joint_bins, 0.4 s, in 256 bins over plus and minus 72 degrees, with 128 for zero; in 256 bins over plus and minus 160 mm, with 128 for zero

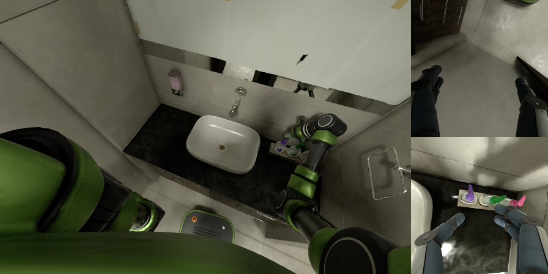R joints 18 21 95 32 -108 72, 623 -351 260, 34 -21 -91, 6 -97 25, 53, tips 0 -36 145, 12 34 147, -12 34 147. L joints 73 -3 103 -35 -106 -66, 134 593 122, 7 19 -98, -98 -19 -10, 126, tips 0 75 145, 12 -74 147, -12 -74 146. Torso joints 814. Base. Camera 100 17 955, 51 13 -85, 24 -97 0

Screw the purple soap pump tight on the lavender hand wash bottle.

135 105 151 126 129 107 129 128 126 128 128 131 128 128 131 128 128 128 128 128 128 128 255 128 128 128 128 128 128 128 128 128 128 128 128 128
